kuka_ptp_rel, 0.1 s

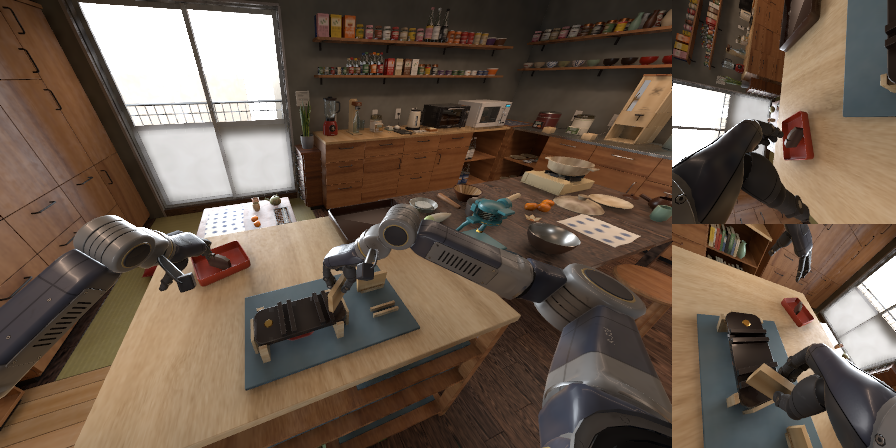R joints 46 84 -78 100 86 -65 -1, 493 -91 151, 1 1 -100, 60 80 1, 8, tips 14 35 124, 23 57 125, 6 57 125, -10 43 56, -22 42 51. L joints 52 77 -66 98 50 -79 -6, 582 274 189, 26 42 -87, -84 54 1, 96, tips 15 12 123, 21 -105 124, 4 -106 125, -13 -107 122, -27 -101 104. Torso joints 525. Base. Head -10 33. Camera 121 -16 587, 82 -15 -55, -18 -98 0

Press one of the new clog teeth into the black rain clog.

R: PTP_REL {A1 -2.76, A2 -0.08, A3 0.12, A4 -1.71, A5 1.73, A6 -0.15, A7 -3.41}
R: GRIP(0.0)
L: PTP_REL {A1 -0.01, A2 0.07, A3 0.06, A4 0.02, A5 0.06, A6 -0.06, A7 0.01}
